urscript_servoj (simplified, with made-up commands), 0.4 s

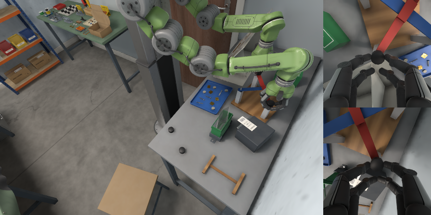R joints -23 31 9 62 134 128 140, 570 7 135, 0 0 -100, 96 29 0, 26, tips 18 -21 146, 18 21 147, -18 7 142, -18 -6 142. L joints 1 -36 75 62 135 127 -160, 423 203 134, 0 0 -100, -41 -91 0, 27, tips 19 23 147, 18 -20 147, -18 -13 145, -18 12 145. Torso joints 820. Base. Camera 601 -597 817, -51 36 -78, 74 65 -18
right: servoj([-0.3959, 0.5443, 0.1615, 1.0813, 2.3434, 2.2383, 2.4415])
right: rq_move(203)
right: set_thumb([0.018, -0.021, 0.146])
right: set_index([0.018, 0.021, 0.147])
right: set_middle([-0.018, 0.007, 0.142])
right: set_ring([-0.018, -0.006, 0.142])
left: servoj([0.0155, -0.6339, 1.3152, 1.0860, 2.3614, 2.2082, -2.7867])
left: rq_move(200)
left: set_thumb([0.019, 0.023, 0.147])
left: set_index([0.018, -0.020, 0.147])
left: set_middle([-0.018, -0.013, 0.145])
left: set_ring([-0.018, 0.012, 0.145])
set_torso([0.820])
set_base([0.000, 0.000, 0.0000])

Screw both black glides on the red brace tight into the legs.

right: servoj([-0.3989, 0.5360, 0.1331, 1.1337, 2.3272, 2.2550, 2.6857])
right: rq_move(232)
right: set_thumb([0.018, -0.016, 0.145])
right: set_index([0.018, 0.014, 0.145])
right: set_middle([-0.018, 0.015, 0.145])
right: set_ring([-0.018, -0.013, 0.145])
left: servoj([0.0279, -0.6774, 1.4259, 0.9723, 2.4039, 2.1370, -3.0092])
left: rq_move(231)
left: set_thumb([0.018, 0.016, 0.145])
left: set_index([0.018, -0.013, 0.145])
left: set_ring([-0.018, 0.013, 0.145])
set_base([0.000, 0.000, 0.0002])
